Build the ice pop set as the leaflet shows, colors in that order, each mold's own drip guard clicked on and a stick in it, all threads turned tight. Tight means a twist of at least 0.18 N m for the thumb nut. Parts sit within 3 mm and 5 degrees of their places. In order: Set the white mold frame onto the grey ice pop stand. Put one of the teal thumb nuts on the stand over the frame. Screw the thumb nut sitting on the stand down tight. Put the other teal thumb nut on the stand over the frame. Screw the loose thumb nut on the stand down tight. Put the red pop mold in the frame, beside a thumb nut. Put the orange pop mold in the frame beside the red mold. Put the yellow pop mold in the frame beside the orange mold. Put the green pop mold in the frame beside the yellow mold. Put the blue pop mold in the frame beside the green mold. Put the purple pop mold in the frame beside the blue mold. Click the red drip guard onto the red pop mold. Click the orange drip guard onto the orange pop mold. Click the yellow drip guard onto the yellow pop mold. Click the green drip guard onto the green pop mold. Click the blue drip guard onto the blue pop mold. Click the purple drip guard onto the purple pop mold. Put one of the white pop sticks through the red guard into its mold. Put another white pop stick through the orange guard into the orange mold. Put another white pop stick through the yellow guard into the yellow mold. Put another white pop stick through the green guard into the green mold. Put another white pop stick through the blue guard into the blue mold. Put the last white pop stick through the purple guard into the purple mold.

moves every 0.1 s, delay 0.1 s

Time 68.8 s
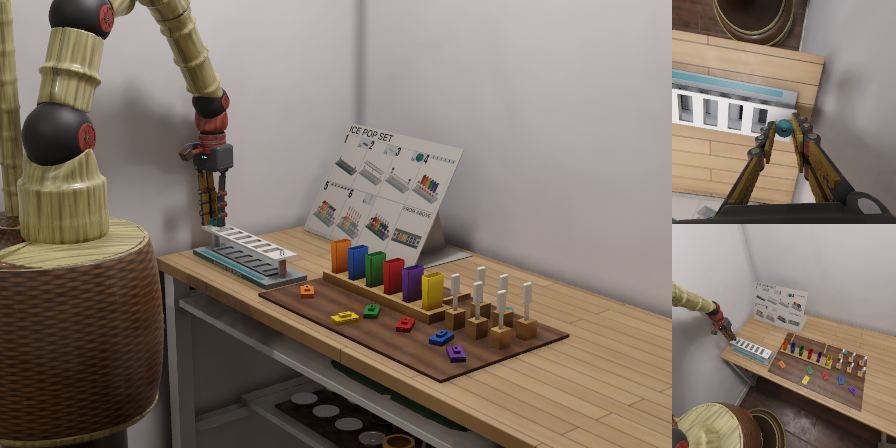C517 R429676849500600499429501571026e403529783

hold
hold
R500497499500501499515
hold
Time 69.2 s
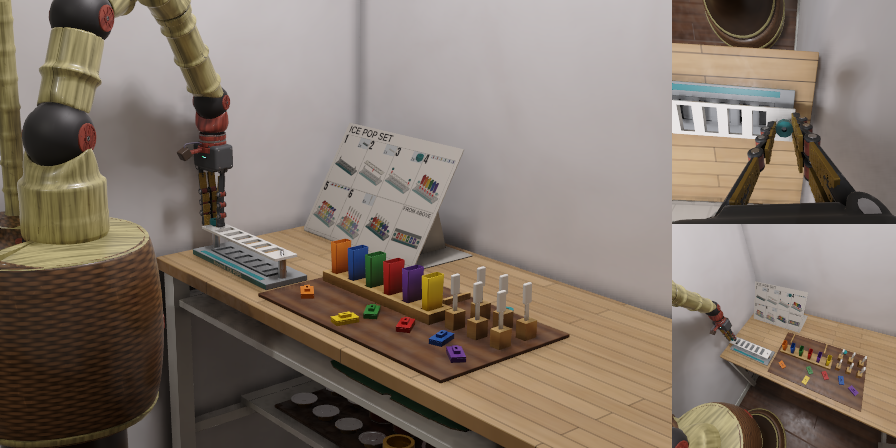C517 R429676849500600499432501573025e403529783

hold
hold
hold
hold
